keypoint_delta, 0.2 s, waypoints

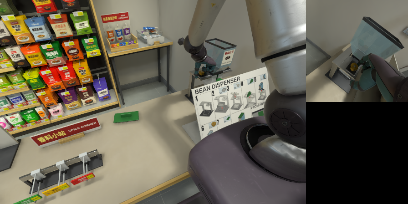R 232 382 684, -2 99 15, 85 -6 52, 33, tips 15 17 125, 15 86 125, 6 44 74, -10 40 66, -21 39 60. Base. Camera 1419, -4 63 77, 100 6 0

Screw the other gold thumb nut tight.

R510500522520497513473502484t501523495i502470496m500500497r500500497l501500497 B500500500
